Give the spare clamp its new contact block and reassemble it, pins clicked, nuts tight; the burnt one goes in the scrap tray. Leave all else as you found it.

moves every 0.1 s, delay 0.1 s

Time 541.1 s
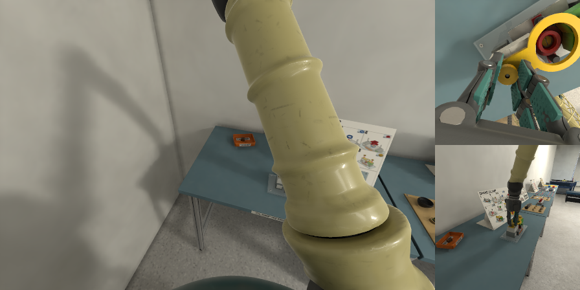C539 R578644386500600501534501406024e511494348

R500502497499556500500e467528506
R500502497499556500500
R500502497499555499500e473526504
R500502496499554500500
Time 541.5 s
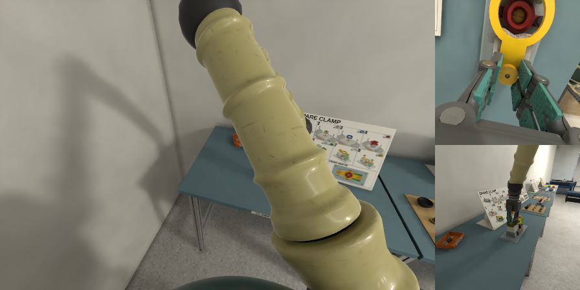C539 R578644386500600501454501411024e498504350

R500502496499554500500e479523503
R500502496499554500500e480524503
R500502496499544500510e485519503
R500502496498523500508e493510502
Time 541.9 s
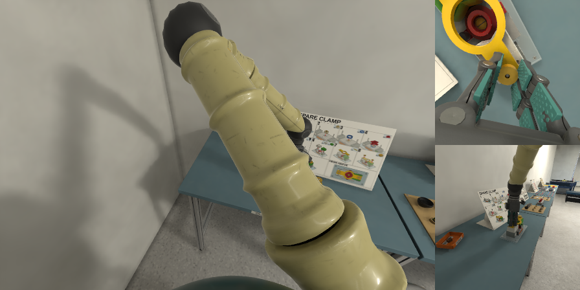C539 R578644386500600501404500471024e489512351

hold
R500500500
R500500500500490500500
R499500500500469500500e508490499
